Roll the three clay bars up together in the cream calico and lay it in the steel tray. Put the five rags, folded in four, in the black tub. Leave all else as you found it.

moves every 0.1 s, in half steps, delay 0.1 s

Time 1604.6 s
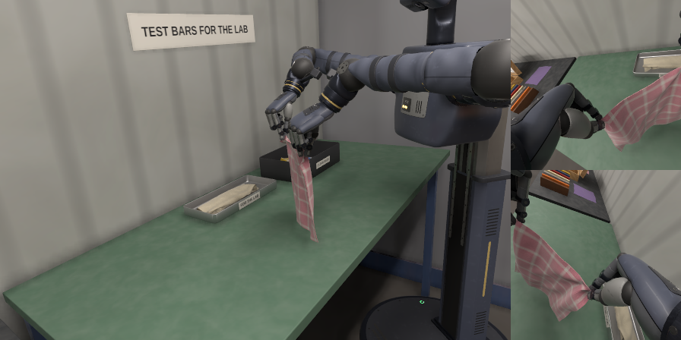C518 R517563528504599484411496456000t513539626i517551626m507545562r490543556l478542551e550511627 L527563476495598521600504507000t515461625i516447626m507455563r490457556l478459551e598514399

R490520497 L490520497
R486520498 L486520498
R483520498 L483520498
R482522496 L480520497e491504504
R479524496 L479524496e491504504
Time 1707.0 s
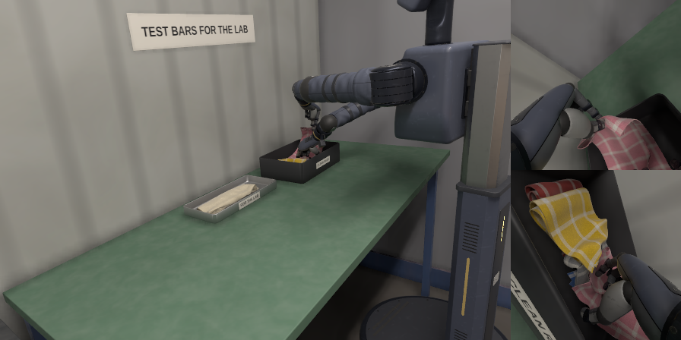C518 R550623652513591539405500530042t515508624i515586625m506543574r490541566l478539559e640554651 L561590676497600508445505417000t515462626i516447626m507455563r490457556l478458551e548535575

hold
R500492500500500503500
R500482500501500504500
R500472500502502509500
R502466499502502513500
R502468499502502513500
R503474500502502509500i500499500
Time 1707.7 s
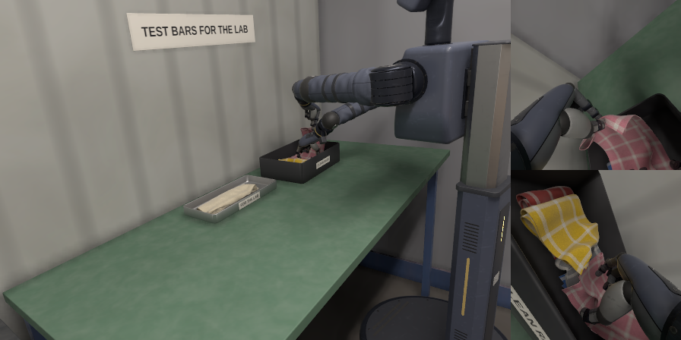C518 R550618652507592540405494531043t515508624i515587625m506543574r490541566l478539559e643553652 L561590676497600508445505417000t515462626i516447626m507455563r490457556l478458551e548535575

R500486500
hold
R500500500500500500500
hold
hold
R503488498502500503500t500504500i500496500e504490505
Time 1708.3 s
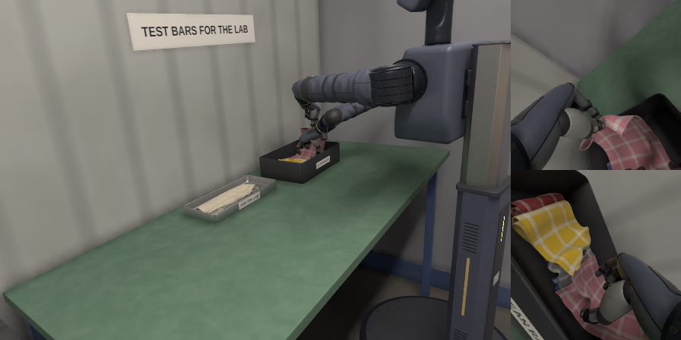C518 R550615652503592540406490531042t515508624i515586625m506543574r490541566l478539559e645552653 L561590676497600508445505417000t515462626i516447626m507455563r490457556l478458551e548535575

R508474494502500506500t500512500i500488500
R511464492503502508500i500488500
R512460489504502509500t500510500i500494500
R513456488504502509500t500502500i500495500
R514458489504502509500t500502500
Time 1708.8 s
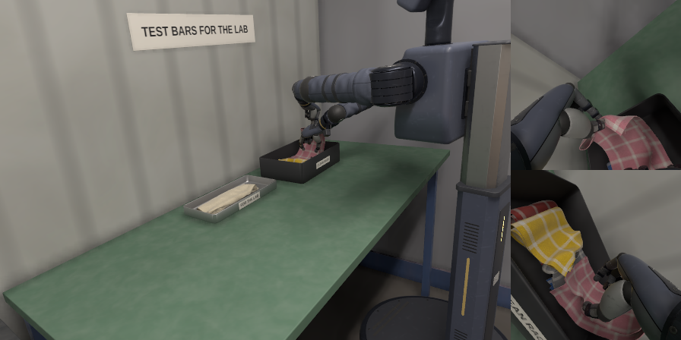C518 R551608650498591542407484532025t515519624i515574626m506543574r490541566l478539559e647550655 L561590676497600508445505417000t515462626i516447626m507455563r490457556l478458551e548535575

R516462488504502509500t500499500i500498500
R519468486503500508500t500506499i500494499m500500499r500500499l501500499e516488508
R525476484503498508500t500501500i500498500m500500501r500499500l501500500e519486508
R533482480502498506500t500505499i500495499m500500499r500500499l500500499e526494508
R542484479501496504500t500499500i500503500m500500501r500500501l500500501
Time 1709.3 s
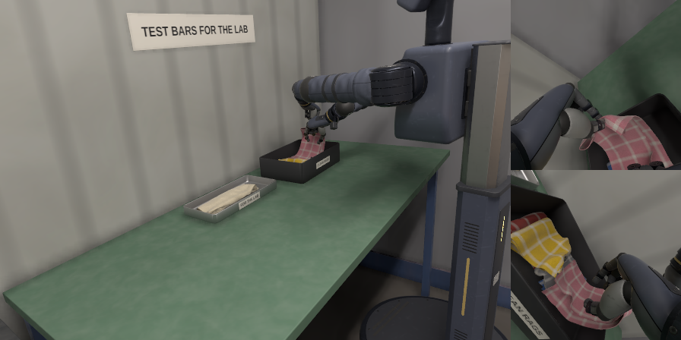C518 R556598647491589546408475531018t515523624i515569625m506543573r490540565l479539559e653547657 L561590676497600508445505417000t515462626i516447626m507455563r490457556l478458551e548535575

R550488477501492504500
R555490476499490506500
R556490478498490504500
R553488480498490504500
R551488484497488502500e559482508
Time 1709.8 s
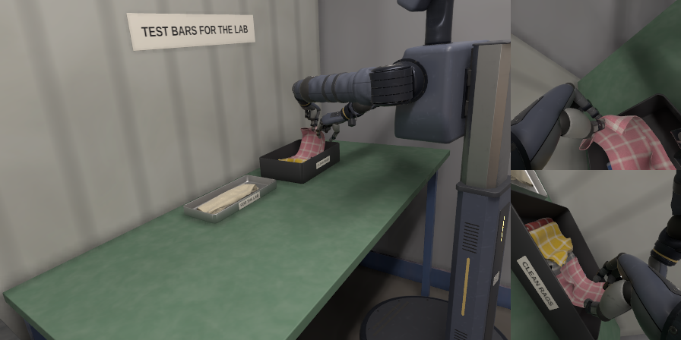C518 R569594641484588545408470525020t515522624i515571625m507543574r490540566l479539560e666547660 L561590676497600508445505417000t515462626i516447626m507455563r490457556l478458551e548535576

R550488493496486501500
R549488498493484498500
R552490503490482497500
R556488511489478496500
R558488517490476493500
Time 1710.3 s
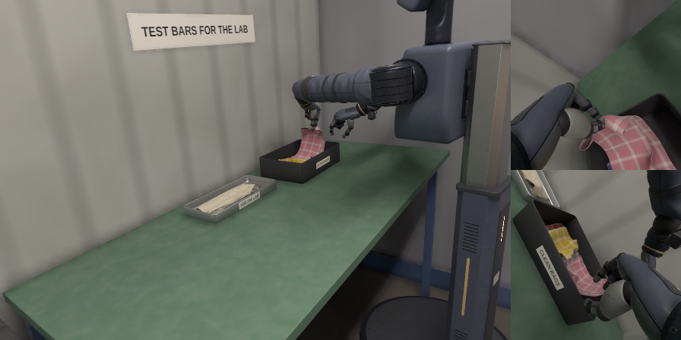C518 R583591638477590538405471513020t515522624i515571625m507543574r490540566l479539560e685542661 L561590676497600508445505417000t515462626i516447626m507455563r490457556l478458551e548535575

R557490520488476491500
R552490523486476491500
R549488528484474489500
R542488533486476488500
R536486535489478488500
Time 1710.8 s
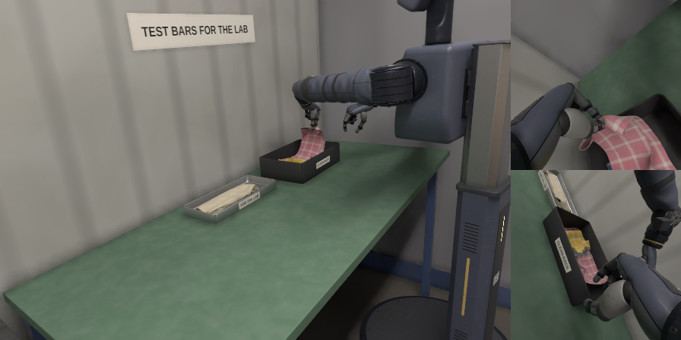C518 R598589644478595522402479494020t515522624i515571625m507543574r490540566l479539560e708531655 L561590676497600508445505417000t515462626i516447626m507455563r490457556l478458551e548535576

R530484540489478488500
R525482544489478486500e508474494
R523480548490478483500
R522478549490476483500
R522478546490478483500
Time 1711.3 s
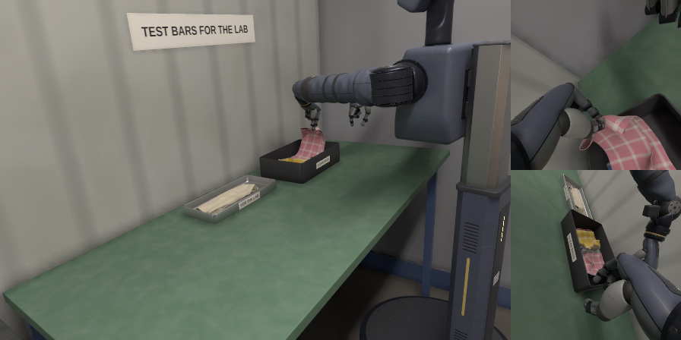C518 R606584655487599509403489476020t515522624i515571625m507543574r490540566l479539560e713525652 L561590676497600508445505417000t515462626i516447626m507455563r490457556l478458551e548535575

R520480543491480484500
R515482534494484485500
R512488526496488488500
R505494514
R501498504499498498500
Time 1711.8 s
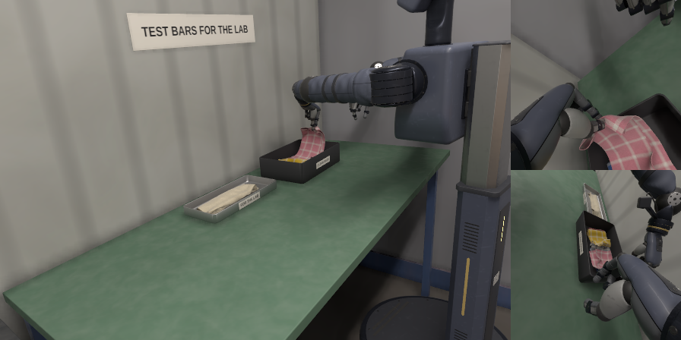C518 R612580665499600500408499461020t515522624i515571625m507543574r490540566l479539560e708523655 L561590676497600508445505417000t515462626i516447626m507455563r490457556l478458551e548535575

hold
hold
hold
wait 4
L496508495503502498500
L492518493506502495500
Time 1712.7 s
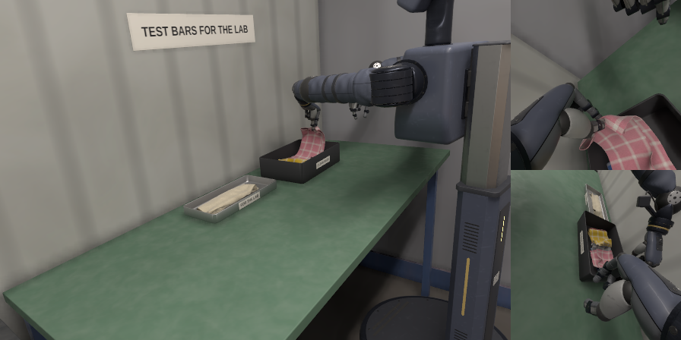C518 R612579666500600500408500460020t515522624i515571625m507543574r490540566l479539560e708523655 L561590676497600508445505417000t515462626i516447626m507455563r490457556l478458551e548535575

L487524490506502495500
L486526488508502494500
L485524484508502494500
L483520480508500494500
L479516476506500495500
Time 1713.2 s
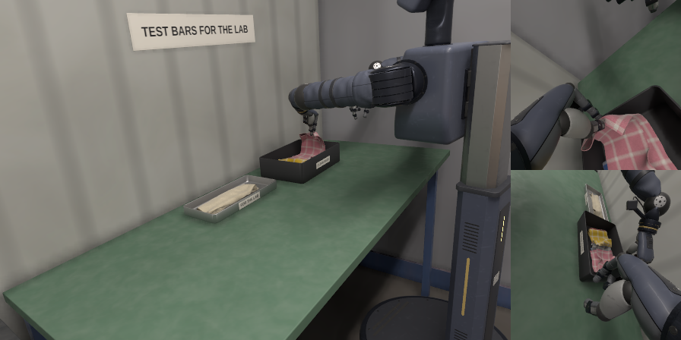C518 R612579666500600500408500460020t515522624i515571625m507543574r490540566l479539560e708523655 L558596674502599514444513418000t515462626i516447626m507455563r490457556l478458551e542541571

L477516472505500494500
L477516472505500494500
L478516474505500494500e474512475
L479518476504502495500e480512473
L480516477504502495500
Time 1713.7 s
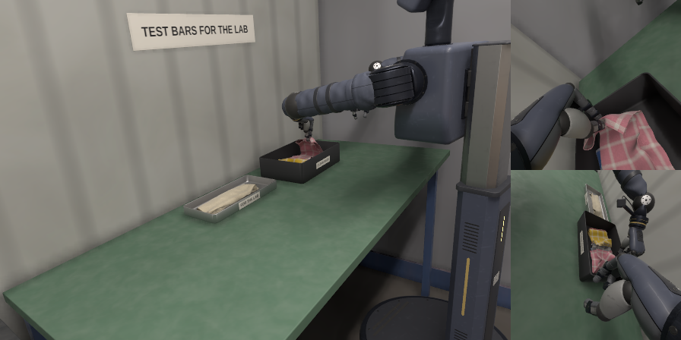C518 R612579665500600500408500460020t515522624i515571625m507543574r490540566l479539560e708523655 L553600667507598520445520419000t515462626i516447626m507455563r490457556l478458551e533546562

L482518476504502495500
L479516478505502496500
L480516480504502495500
L483516480504502495500
L483516480505500496500
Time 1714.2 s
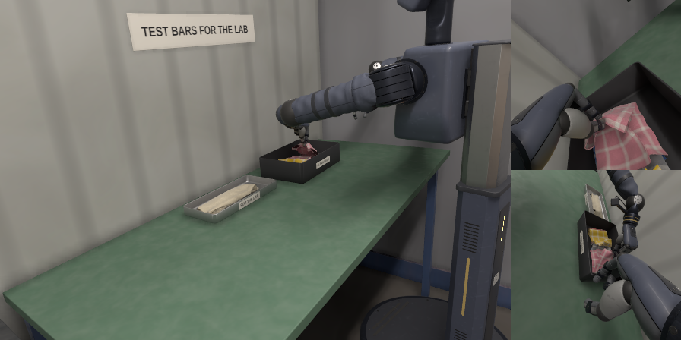C518 R612579665500600500408500460020t515522624i515571625m507543574r490540566l479539560e708523655 L547605662512597523444526421000t515462626i516447626m507455563r490457556l478458551e529551555

L486516481505500496500
L487518482
L489518486503500498500
L489516488
L490516487502500499500
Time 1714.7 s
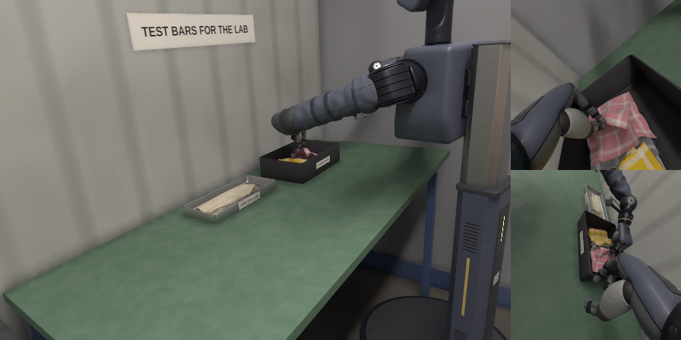C518 R612579665500600500408500460020t515522624i515571625m507543574r490540566l479539560e708523655 L544609657514595527445530422000t515462626i516447626m507455563r490457556l478458551e527556550

L492514489502500499500
L494516492503500498500
L496516495
L498516497
L499516498502500499500
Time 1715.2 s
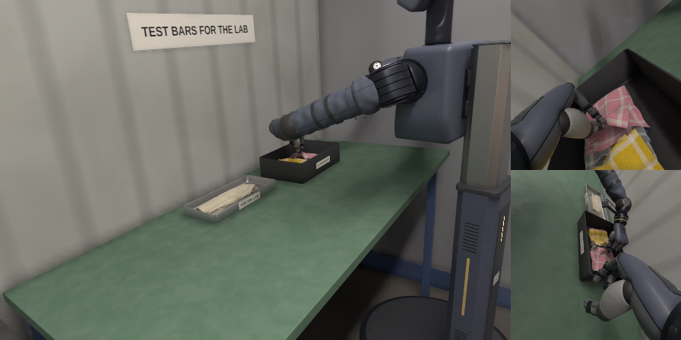C518 R612579665500600500408500460020t515522624i515571625m507543574r490540566l479539560e708523655 L542614655516595529446532423000t515462626i516447626m507455563r490457556l478458551e527560547

L499516498
L499512498
L502508499
L502506499
L500502500
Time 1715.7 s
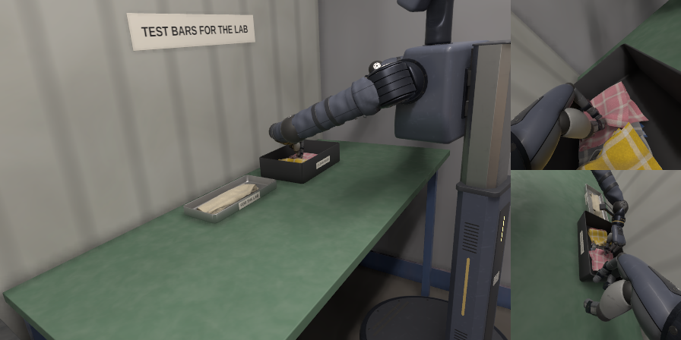C518 R612579666500600500408500460020t515522624i515571625m507543574r490540566l479539560e708523655 L541617654516594529446533423000t515462626i516447626m507455563r490457556l478458551e528562547

L500500500502500499500
L500498500
hold
hold
hold
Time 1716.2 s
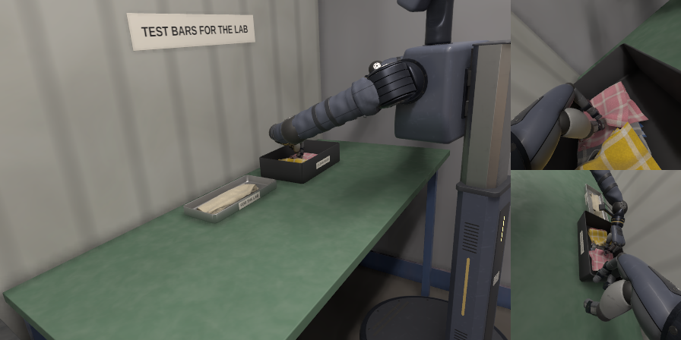C518 R612579666500600500408500460020t515522624i515571625m507543574r490540566l479539560e708523655 L541618654517594530446534423000t515462626i516447626m507455563r490457556l478458551e528563547

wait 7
L502502496498502501500
L505504494498506501500t502484495i503515495
L505502494498506501500i503516494
L504502492498504501500i502515494e496492501
L501502494498502501500t500491496i500506497m500500502r500501502l500501501
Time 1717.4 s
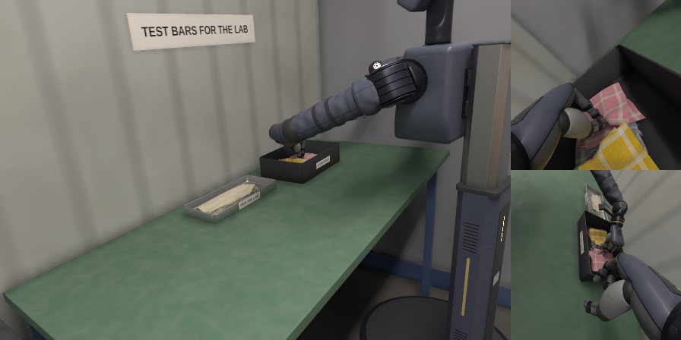C518 R612579666500600500408500460020t515522624i515571625m507543574r490540566l479539560e708523655 L542618653517594528443533424000t516463626i518449626m507455563r490457556l478458551e528563547

L499500496t500504498i499491500m500501506r500501503l500501503
L499500496498500501500t500514499i498480501m500503509r500502508l501503506
Lt500516499i498481499m500501507r500501505l501502507
L498500497498500501500t500512500i499488500m499499504
L498498497t500505500m500500502r500500502l500500502
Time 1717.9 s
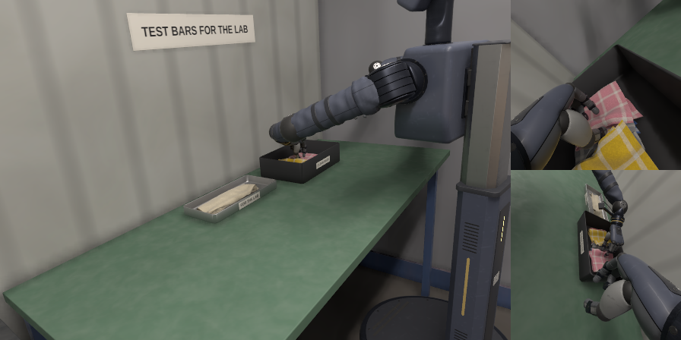C518 R612579666500600500408500460020t515522624i515571625m507543574r490540566l479539560e708522655 L542618652516595527443531424017t515475624i515430625m507457572r490459563l479461558e527561547

L498498497t500501500m500500502l500500501
L498498497i500501500r500500502
L496498495498500501500r500500502
hold
L498498497
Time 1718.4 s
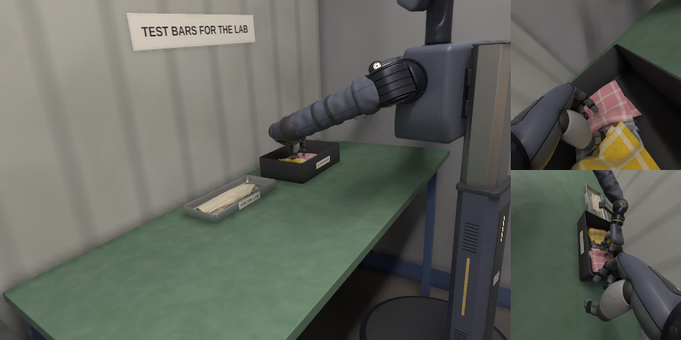C518 R612579666500600500408500460020t515522624i515571625m507543574r490540566l479539560e708522655 L541618651515595526442530424020t515478624i515428626m507457574r490460566l479461560e526561546

L498496497
L498494497498500501500
L498494497
L496494495498500501500
L496490495
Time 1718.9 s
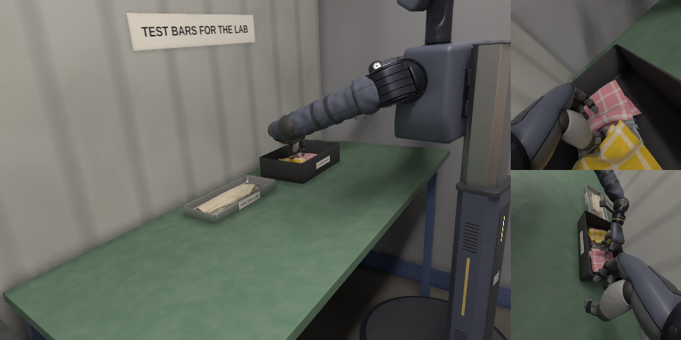C518 R612579666500600500408500460020t515522624i515571625m507543574r490540566l479539560e708522655 L541617650515596525442529424020t515478624i515429626m507457574r490460566l479461560e526560546

L496484495498498501500
L497480492497498502500
L497476492497498502500
L498472494497498502500
L496472495497498502500
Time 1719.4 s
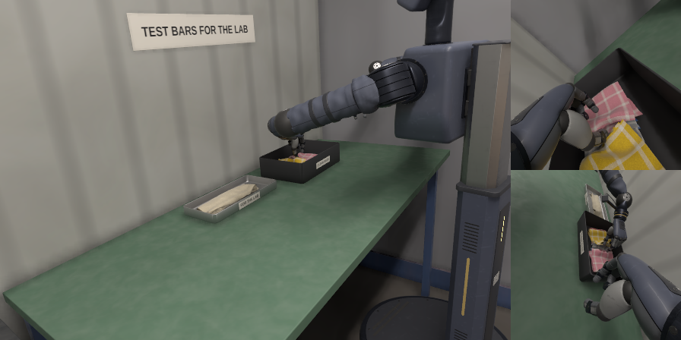C518 R612579665500600500408500460020t515522624i515571625m507543574r490540566l479539560e708522655 L540612649513596523443526422020t515478624i515429626m506457574r490460566l479461560e523556544

L496470495497498502500
L500468493494496502500
L500462493495494504500e484460492
L501460492495494504500e484458492
L503460490494494502500e487462492
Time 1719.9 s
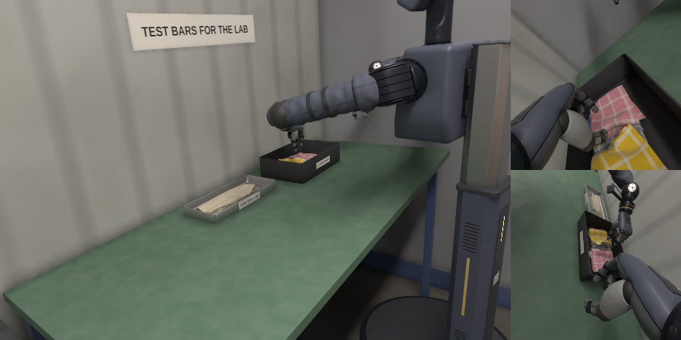C518 R612579666500600500408500460020t515522624i515571625m507543574r490540566l479539560e708522655 L539603647509598520445522419020t515478624i515429626m506457574r490460566l479461560e519549542

L503460488494494502500e487460490
L503456488495492504500
L508452481492490503500
L515450474490488503500
L520448467490486503500
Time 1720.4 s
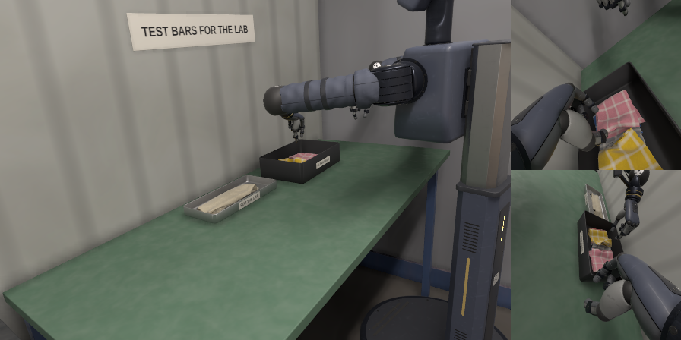C518 R612579666500600500408500460020t515522624i515571625m507543574r490540566l479539560e708522655 L540591643505599514451515414020t515478624i515429626m506457574r490460566l479461560e516537539

L522448463488484501500
L522454466490486500500
L518464474493488500500e498454487
L511480484494494499500e500472493
Le500488497
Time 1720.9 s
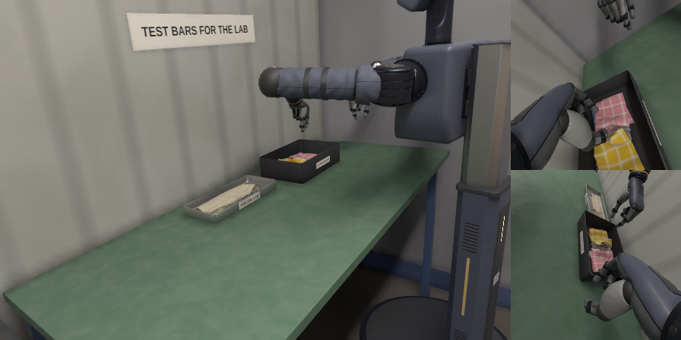C518 R612579665500600500408500460020t515522624i515571625m507543574r490540566l479539560e708523655 L545580634502600507462507408020t515478624i515429626m506457574r490460566l479461560e513522534

hold
hold
Rt500495500i500505500 L496500491500498500500t500504500i500496499
R502498499t500486500i500514500 L493498480498496501500t500512500i500488499
R502496499t500479500i500521500 L491498472498496501500t500520500i500480500
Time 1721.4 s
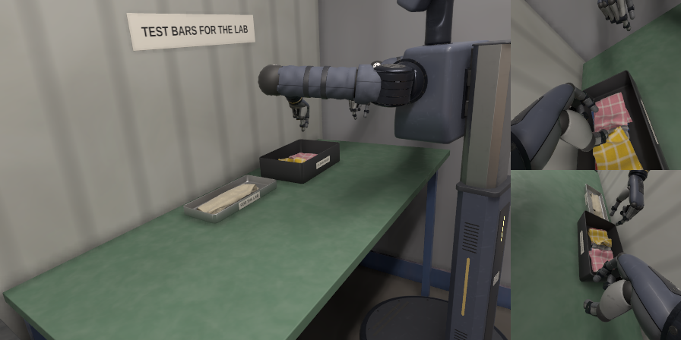C518 R612579666500600500408500460024t515520624i515575625m507543574r490540566l479539560e708523655 L545579633503600506463507407023t515480624i515426625m506457574r490460566l479461560e513521533

R502496499500502500500t500475500i500524500 L490498467500496500500t500523500i500476500
R502496499t500481500i500519499 L486498465500494500500t500522499i500479499
R503496500500502500500t500487499i500511498 L485498464498492501500t500515498i500487498
R503496500 L486498461498492501500
R503496500500502500500 L485498456497492500500
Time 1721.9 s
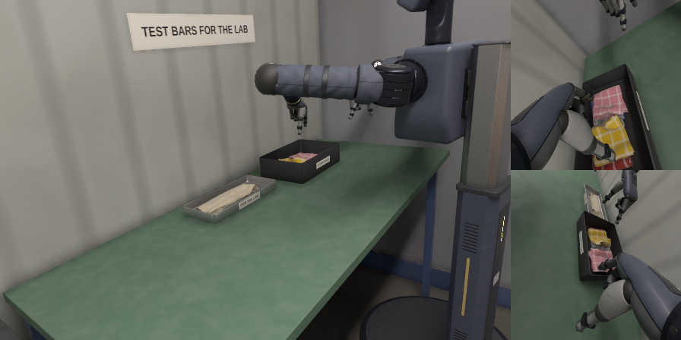C518 R612578666500600500408500461069t515490624i515604624m507543574r490540566l479539560e708523655 L542579624501600505469506405069t515511623i515395624m506457574r490460566l479461560e511519524

R503496500 L485498454497492500500t500501500
R503496500502502499500 L484498452498492501500
R503496500 L484498452498492501500e496492451
R504496499500502500500 L481498452497492500500e497490450
R504496499 L483496450497492500500
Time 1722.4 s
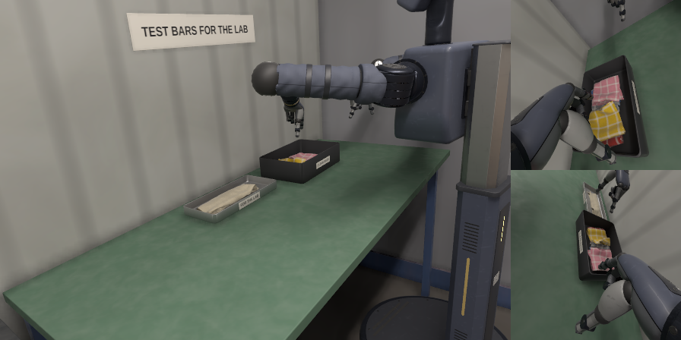C518 R613577666500600500407500463071t515488623i515605624m507543574r490540566l479539560e709522654 L537578611501600504476504403072t515512623i515395624m506457574r490460566l479461560e509518511

R503496500500504500500 L483496450497492500500
R503494500 L483498450498492501500
R503494500500502500500 L481498452498490501500
R503496500 L483498450497490500500
R504496499500502500500 L484498452497492500500
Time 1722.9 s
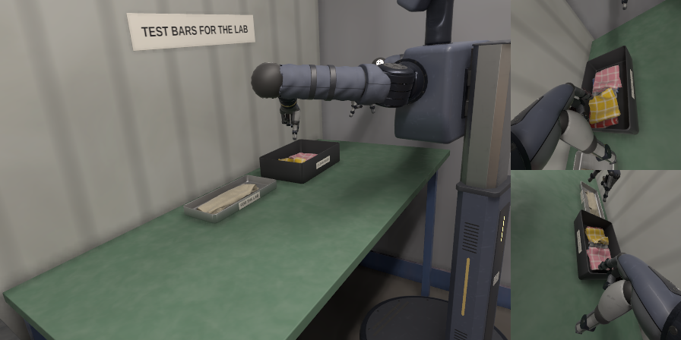C518 R614576666500600500406500465071t515488623i515605624m507543574r490540566l479539560e710522654 L532578597500600503484503401071t515512623i515395624m506457574r490460566l479461560e509518497

L484498455497492500500
R503496500500502500500 L485498456497492500500
R503496500500502500500 L484498459498494501500
R503496500500502500500 L486498461498494501500
L487498462497494500500
